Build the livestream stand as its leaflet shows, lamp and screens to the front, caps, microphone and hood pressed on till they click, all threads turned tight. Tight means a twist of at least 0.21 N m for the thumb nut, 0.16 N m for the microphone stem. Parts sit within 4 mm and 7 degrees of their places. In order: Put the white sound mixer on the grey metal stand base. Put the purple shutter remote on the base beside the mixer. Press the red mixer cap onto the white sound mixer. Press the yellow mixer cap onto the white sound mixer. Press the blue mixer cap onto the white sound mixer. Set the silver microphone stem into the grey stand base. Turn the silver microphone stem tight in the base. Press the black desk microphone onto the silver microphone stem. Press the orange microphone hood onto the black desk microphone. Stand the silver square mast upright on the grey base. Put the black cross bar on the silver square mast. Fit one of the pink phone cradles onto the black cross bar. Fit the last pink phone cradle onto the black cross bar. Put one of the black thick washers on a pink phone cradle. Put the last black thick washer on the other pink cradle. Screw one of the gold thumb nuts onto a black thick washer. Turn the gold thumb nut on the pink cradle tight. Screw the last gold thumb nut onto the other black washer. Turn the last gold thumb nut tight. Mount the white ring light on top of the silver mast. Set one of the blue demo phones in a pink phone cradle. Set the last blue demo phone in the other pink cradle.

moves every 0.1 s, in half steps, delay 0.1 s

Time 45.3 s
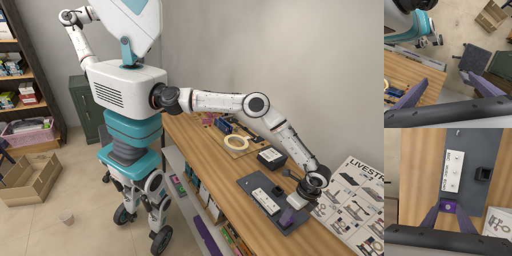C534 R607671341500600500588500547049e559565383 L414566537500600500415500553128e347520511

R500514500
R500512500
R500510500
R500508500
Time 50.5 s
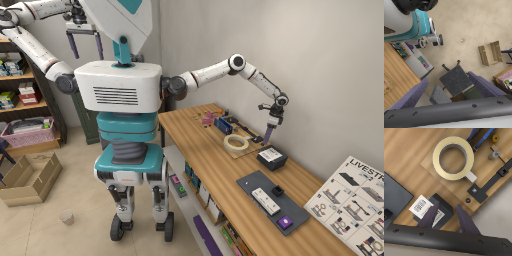C534 R621654457500600499544501590056e557551468 L355565510500600500400500497128e315520455

B500500574
L500500500 B500500570
B500500566
B500500561
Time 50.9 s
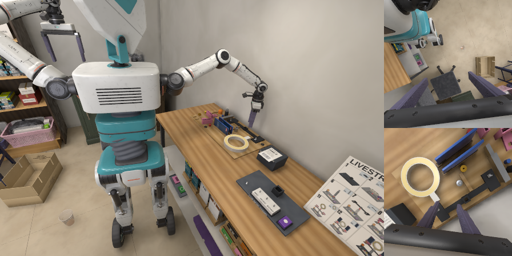C534 R609654500500600499523501597056e545551496 L338566492500600500403500474128e312520428

B500500554
R502500499 B500500547
L501500502 B500500539
R501500497 B500500530
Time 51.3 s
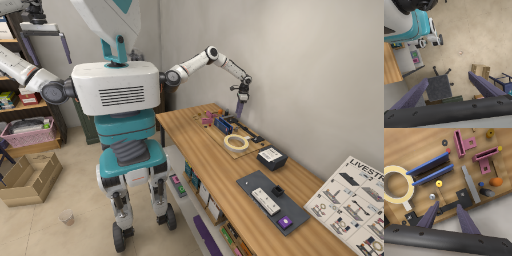C534 R595654528500600499507501600056e531551515 L329566476500600500409500459128e314520408

B500500521
B500500513
R502500499 L501500502
hold
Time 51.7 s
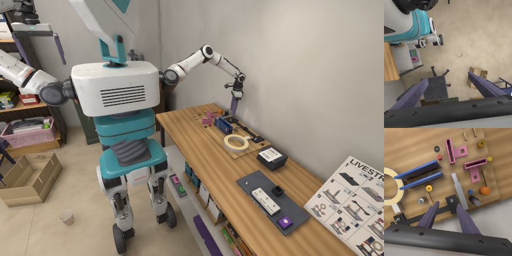C534 R589654537500600499501501600056e525551523 L327566471500600500411500454128e316520400

R502500499501502502500
hold
hold
R481500494500496500496
